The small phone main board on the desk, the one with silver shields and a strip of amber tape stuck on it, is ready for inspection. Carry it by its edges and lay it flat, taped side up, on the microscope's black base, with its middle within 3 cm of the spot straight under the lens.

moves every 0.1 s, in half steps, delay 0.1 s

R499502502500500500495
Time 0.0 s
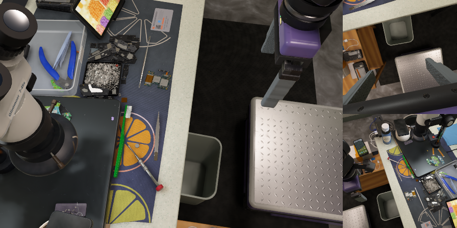C563 R545612326500600500515500599110e602562267

R490506505501500503500
R478514513501500505487
R465522519501502510500
R453528523502502515487
R446532528503502518500
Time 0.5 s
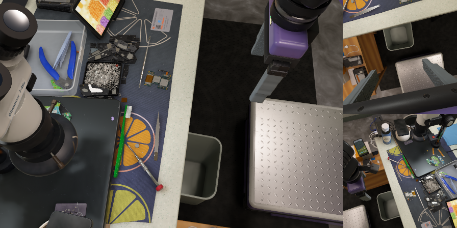C563 R540615329494600501516500599087e601565268

R439534531504502524482
R433534534506502529500
R431532536505502534483
R431528536506502536500
R431526536506502536484
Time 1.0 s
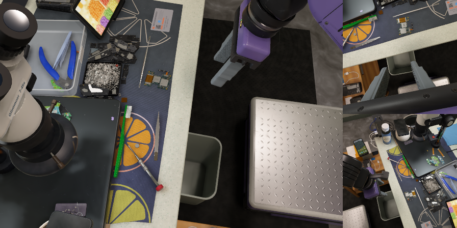C563 R523624338469595507518499598049e600576274

R433528537506504536500e533544530
R435530538506504536500e538542530
R437532534508502537500e544544536
R439536531509502536500
R447536526506504536500
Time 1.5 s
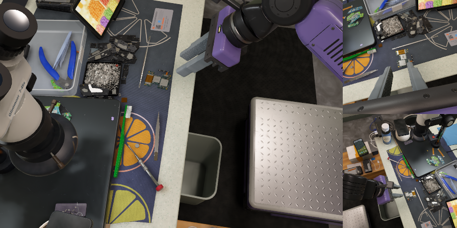C563 R505631347440579514521499598033e608589283

R458536519506502536500
R471532513506502532500
R479528508505502526500
R487520506502502515500
hold
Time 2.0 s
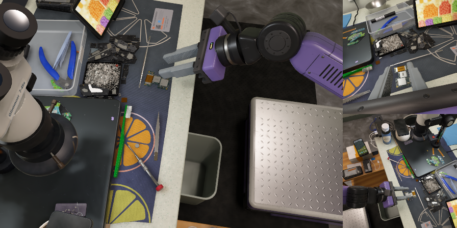C563 R496640351421559519523500597033e620599293

hold
hold
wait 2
R497506501
hold
hold
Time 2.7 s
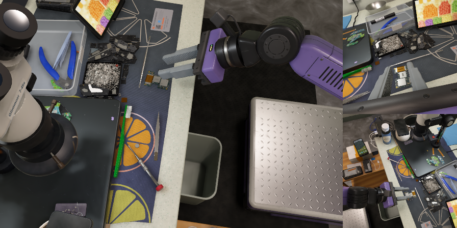C563 R496640352421558519524500597033e621600294

R496504502
R489516503
R480528502
R476538504
R475544506
R481542505e493510512
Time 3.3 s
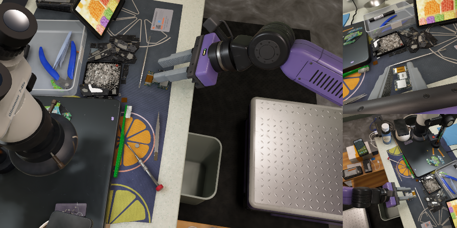C563 R492645352421558519524500597033e619602296

R487534502e499506506
R492524502e504504505
R496514502e506502501
R500508500e507498500
R500508500500500500500e507498500
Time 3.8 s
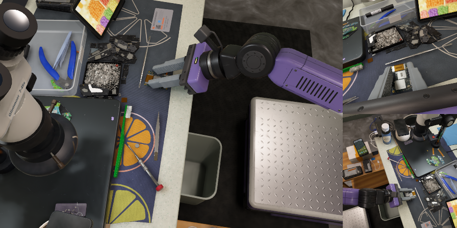C563 R489652353420557519524500597033e617604299

Re505498499
hold
R500508500499500497497
hold
hold
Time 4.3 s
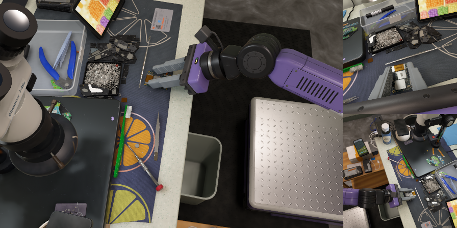C563 R489652353420557519524500597033e617605299

R499508502500500500497
hold
R498508499499500497497
hold
R499508502499500497497
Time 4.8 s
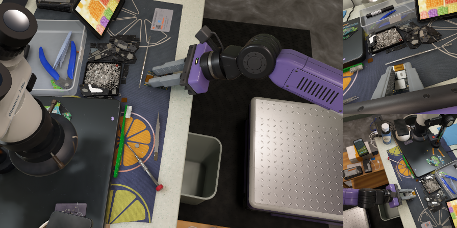C563 R489652353420557520524500597026e617605299

hold
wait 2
R499500502
R499490502
R498472499500500500500
R498462499
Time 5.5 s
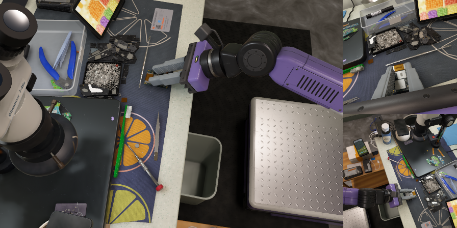C563 R490650353421557519524500597026e617604299

R499464502
R499474502
R497488501e501492491
Re501494494
hold
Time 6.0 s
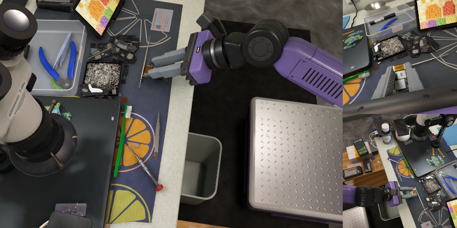C563 R490642353420557519524500597026e616602296

hold
R492502486500498500500
R485500467
R479500454500498500500
R473500444500498500500
R469500432500496500500e489464460
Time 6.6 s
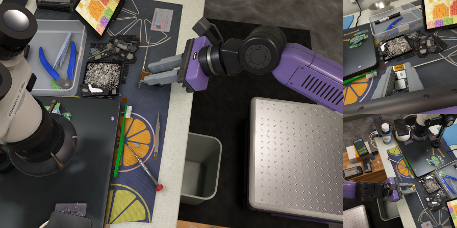C563 R487642347420557518522500597026e615600293

R466498425e485458456
R464498422500498500500e486456458
R462498420500498500500e483456462
R461498422499496502500e480454464
R462500423e477454465
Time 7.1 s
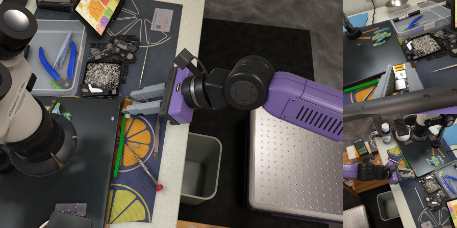C563 R477641326420557517520500598026e609589282

R462502423500498500500e476454467
R461500422500496500500e471452471
R457500425e466450472
R456504426498498499500
R451508430498496499500
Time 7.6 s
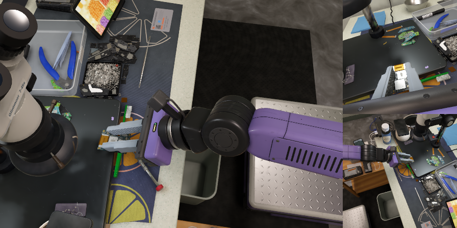C563 R466641304419557514517500599026e598576274

R445510441500496500500
R445520467
R449526492
R457528504
R468526506500498500500
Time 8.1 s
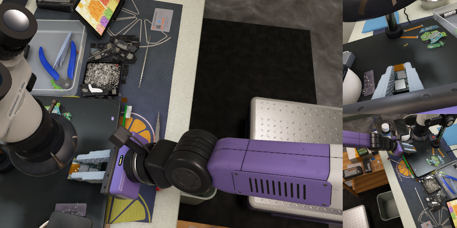C563 R452644292419557513515500599026e581567273

R481520505
R491512504
hold
hold
R499506502498500499508
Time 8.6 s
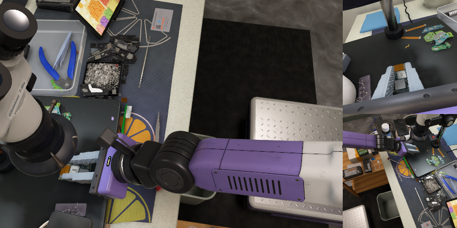C563 R447647292419557512515500599026e576569275

hold
hold
hold
R501506505
R507496504
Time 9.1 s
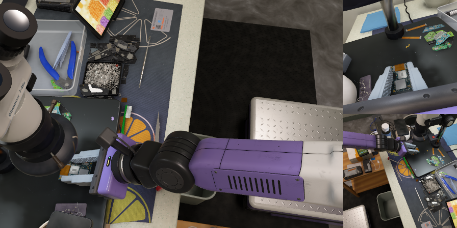C563 R447647292419557512514500599033e576569275

R515484502
R528472496
R544466494501500498538
R559460492
R570458493500500500540
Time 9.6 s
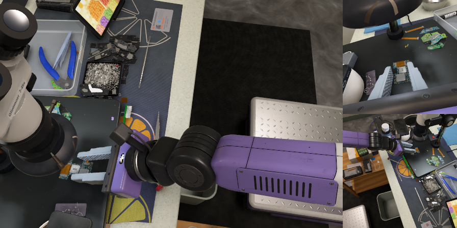C563 R456640291419558512514500599034e585567272

R572462493500502500540
R568464492500502500540
R557472495500500500526
R542482497
R522492499
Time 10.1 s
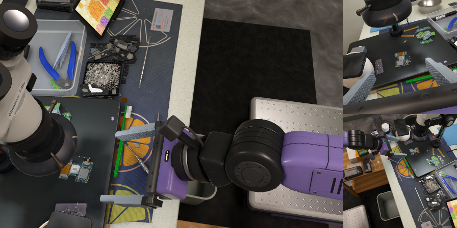C563 R474630288419557511514500599110e605561267

hold
R499502502
hold
hold
hold
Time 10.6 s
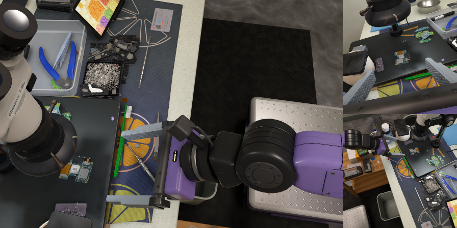C563 R476629288419557512514500599110e608559266

hold
hold
hold
hold
hold
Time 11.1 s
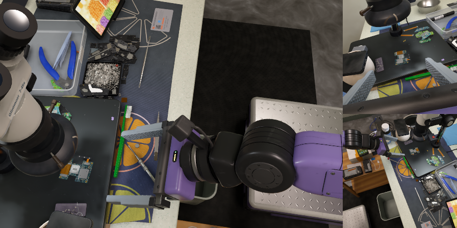C563 R476629288419557512514500599110e608559266

hold
hold
hold
hold
hold
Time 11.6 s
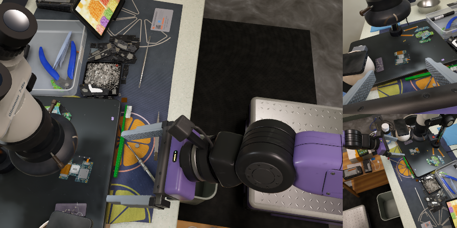C563 R476629288419557512514500599110e608559266

done
